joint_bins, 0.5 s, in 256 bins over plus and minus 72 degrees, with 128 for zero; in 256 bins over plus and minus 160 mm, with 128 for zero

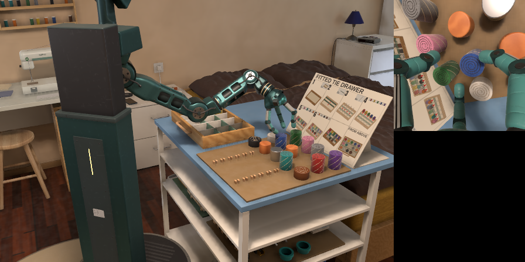R joints 54 51 70 -47 -75 -136, 346 -586 109, -11 -40 -91, 24 88 -41, 67, tips 0 -41 153, 36 21 153, -36 21 152. Torso joints 500. Base. Camera -1150 -758 724, 86 32 -39, 34 -94 -3

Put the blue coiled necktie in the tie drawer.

128 128 127 127 129 129 116 128 128 128 128 128 128 128 128 128 128 128 128 128
